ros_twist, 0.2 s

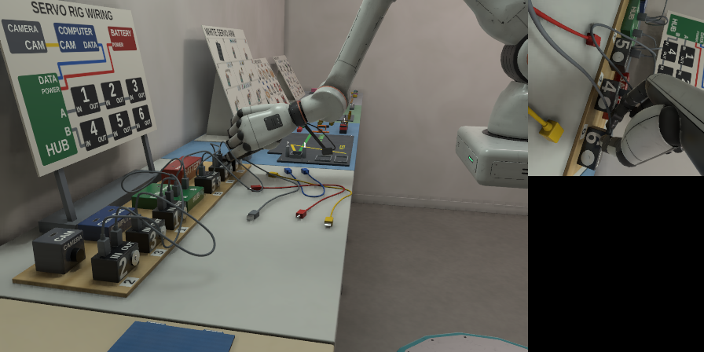R 753 10 60, 71 -49 -50, 57 82 -1, 0, tips 30 49 176, 31 82 177, 8 53 98, -14 52 85, -30 52 79. Base. Camera 408 1160 344, 22 -94 -28, -97 -23 1

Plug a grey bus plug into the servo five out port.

twist: {linear: {x: -0.006, y: 0.003, z: 0.014}, angular: {x: -0.02, y: 0.00, z: -0.02}}
gripper: {position: 0.000}
thumb: {thumb_x: 0.000, thumb_y: 0.000, thumb_z: 0.000}
index: {index_x: 0.000, index_y: 0.000, index_z: 0.000}
middle: {middle_x: 0.000, middle_y: 0.000, middle_z: 0.000}
ring: {ring_x: 0.000, ring_y: 0.000, ring_z: 0.000}
little: {little_x: 0.000, little_y: 0.000, little_z: 0.000}
cmd_vel: {linear: {x: 0.000, y: 0.000}, angular: {z: 0.00}}
